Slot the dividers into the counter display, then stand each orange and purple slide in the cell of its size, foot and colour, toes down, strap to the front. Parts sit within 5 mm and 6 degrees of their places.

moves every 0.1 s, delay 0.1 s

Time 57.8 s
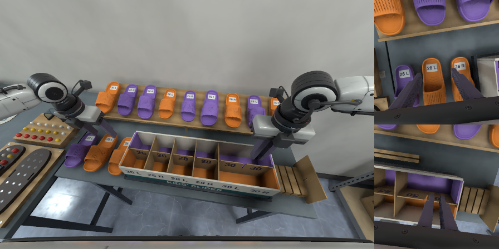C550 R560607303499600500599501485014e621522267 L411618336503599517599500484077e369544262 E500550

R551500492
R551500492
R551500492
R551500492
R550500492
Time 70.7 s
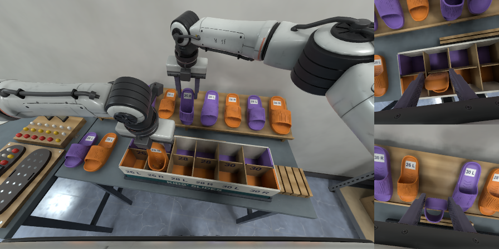C550 R499592366503598521599501485056e553523302 L473600311499597526599505485065e399538294 E500550

R498492486495501500500 L485465502499500496500
R498481492 L472474507499500497512
R492471487500500500500 L460491511498500498500
R485468477501500500500 L452506513e462503465
R480473470502500499500 L449513514499500500500e464503463
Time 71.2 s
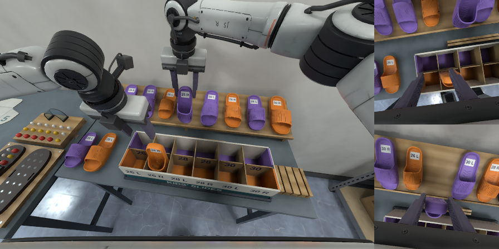C550 R496582357502599516599500485056e554518301 L459588315504597524599499485065e386533285 E500550

R477480465503500499500 L448513515499500501500
R475489462503500500500 L448513516499500501500
R474496462503500500500 L449513516499500501500
R475500463503500499500 L449512516499500501500
R477501466502500499500 L448512515499500501500
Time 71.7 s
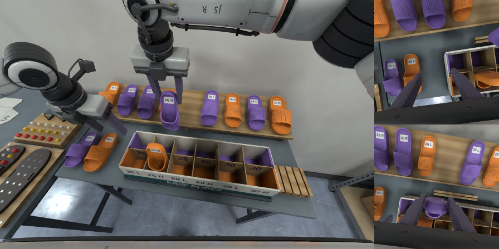C550 R483574337503597523599500485056e553510298 L431595323504598521599500484077e370536265 E500550

R483503475501500500500 L449513515499499501500
R490506485501500500500 L449513516499499500500
R496505494 L449513516499500500500
L449513516499500501500
L451516515
